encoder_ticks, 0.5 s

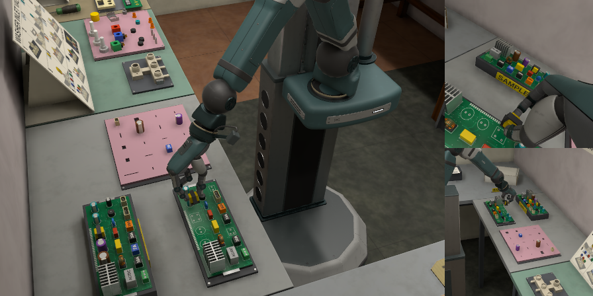R joints 66 21 113 11 29, 307 -493 97, 27 10 -96, 2 -99 -10, 7, tips 15 31 124, 15 62 125, 6 45 62. Torso joints 541. Base. Camera 1032 -665 909, -70 24 -67, 32 95 0
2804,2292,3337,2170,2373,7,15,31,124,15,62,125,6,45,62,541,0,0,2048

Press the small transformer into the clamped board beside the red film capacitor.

2808,2358,3347,2103,2370,0,16,42,121,17,50,121,6,45,62,541,0,0,2048
